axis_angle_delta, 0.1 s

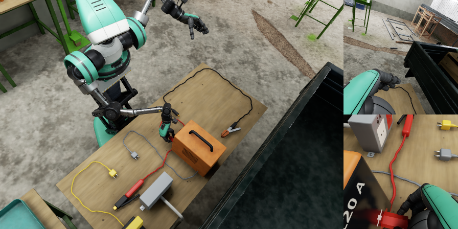R 590 -58 918, 55 24 -80, -16 -91 -39, 7, tips 11 32 123, 15 63 125, 7 45 62, -10 43 55, -22 42 51. L 428 315 1426, 80 -21 -55, -18 -98 12, 96, tips 15 12 123, 21 -106 124, 4 -106 125, -13 -107 122, -28 -104 102. Base. Camera 886 -654 2281, -26 46 -85, 78 61 10

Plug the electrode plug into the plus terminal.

right position: -0.3 0.1 0.0; rotation: -0.41 -0.48 0.78 0.2; gripper: 0.0; thumb: 0.8 3.3 -1.4; index: 0.6 -3.4 -1.7; middle: 0.0 -0.1 0.1; ring: 0.0 0.0 0.0; little: 0.1 -0.1 0.0
left position: 0.0 0.0 0.0
base: 0.0 0.0 0.0
